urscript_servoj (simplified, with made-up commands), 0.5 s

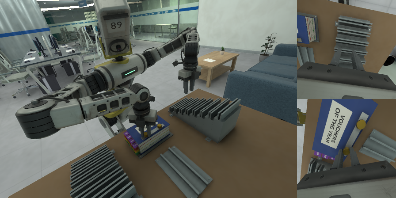R joints 106 49 -104 127 -82 82 -39, 339 -161 100, 0 0 -100, 90 43 0, 20. L joints 120 41 -106 112 -68 86 -130, 387 147 182, 0 0 -100, 29 96 0, 32. Torso joints 336. Base. Camera 657 -436 544, -59 60 -54, 75 65 -11
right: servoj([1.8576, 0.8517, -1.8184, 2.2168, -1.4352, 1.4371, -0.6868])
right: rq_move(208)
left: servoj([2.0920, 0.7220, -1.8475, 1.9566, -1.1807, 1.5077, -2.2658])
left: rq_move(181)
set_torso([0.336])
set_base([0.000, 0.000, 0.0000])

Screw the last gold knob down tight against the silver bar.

right: servoj([1.9135, 0.8401, -1.8801, 2.2163, -1.4144, 1.3969, 0.4133])
right: rq_move(255)
left: servoj([2.0922, 0.7225, -1.8472, 1.9559, -1.1800, 1.5085, -2.2668])
set_base([0.000, 0.000, -0.0003])
